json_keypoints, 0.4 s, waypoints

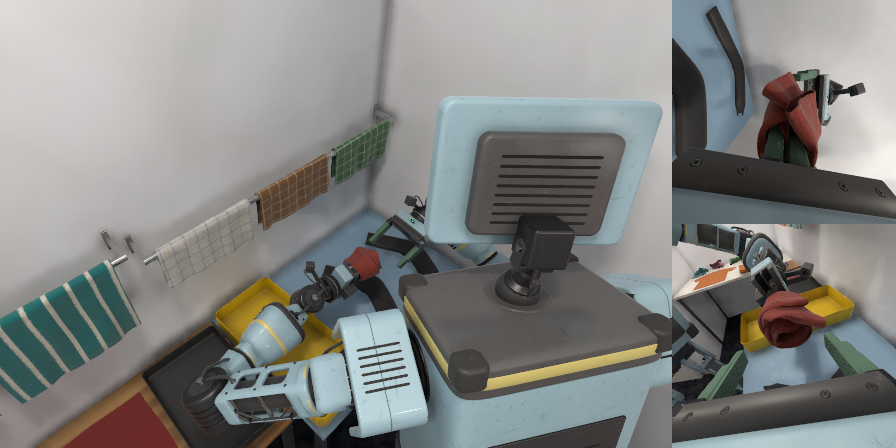R 470 67 230, -40 82 -42, 90 44 0, 104. L 439 135 214, 48 -86 -14, -19 -26 95, 4. Base. Camera -265 391 1099, 70 -17 -70, -21 -98 2
{"right": {"points": [517.6, -31.1, 280.2, 414.2, 40.1, 230.4, 525.3, 94.0, 230.0]}, "left": {"points": [381.0, 238.6, 231.3, 437.0, 131.9, 225.9, 441.4, 138.2, 203.0]}, "base": [0.0, 0.0, 0.000]}

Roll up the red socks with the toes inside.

{"right": {"points": [517.8, -28.5, 281.2, 413.4, 43.5, 235.1, 524.1, 98.2, 235.0]}, "left": {"points": [382.5, 241.1, 230.5, 435.1, 132.7, 224.6, 442.2, 140.2, 202.1]}}
